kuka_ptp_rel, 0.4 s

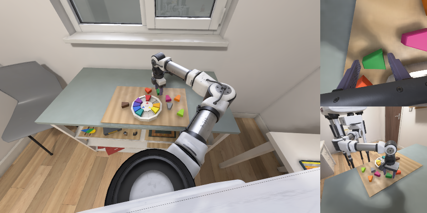R joints 54 92 -91 89 -88 89 -72, 794 -94 34, 0 0 -100, -95 -30 0, 58. Torso joints 500. Camera 244 -12 555, 61 -10 -79, -16 -99 0

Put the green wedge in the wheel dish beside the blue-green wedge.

PTP_REL {A1 -0.03, A2 -0.04, A3 -0.05, A4 -0.04, A5 -0.04, A6 -0.04, A7 -0.01}
GRIP(36.4)
